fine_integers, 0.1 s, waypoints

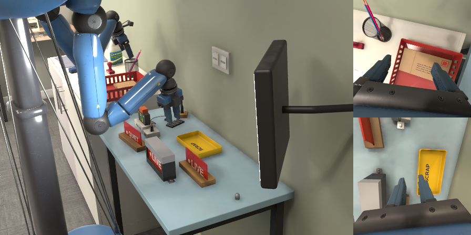R 380 -226 154, 19 14 -97, 98 8 20, 30. L 586 509 260, 39 17 -90, -9 -97 -22, 94. Base. Camera -508 -1575 824, 51 77 -38, 82 -57 -5
38038,-22589,15431,20763,22728,3569,3015,58587,50886,26007,-28748,1926,-5766,9400,0,0,0

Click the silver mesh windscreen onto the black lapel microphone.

37496,-28042,15393,19641,22922,2553,3014,58578,50897,26010,-28746,1924,-5762,9400,62,26,0
